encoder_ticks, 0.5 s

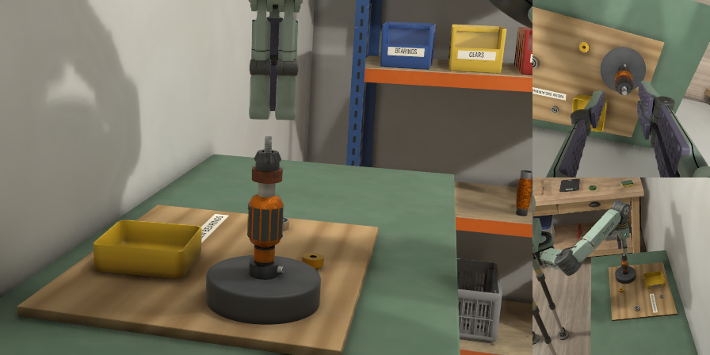R joints 62 114 -68 99 -62 107 -148, 666 -53 1053, -1 0 -100, -23 97 0, 42. Torso joints 607. Camera 502 691 1160, 21 -95 -24, -97 -23 3
2758,3343,1275,3172,1346,3261,364,42,607

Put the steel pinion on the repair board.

2753,3335,1268,3184,1339,3247,375,42,607
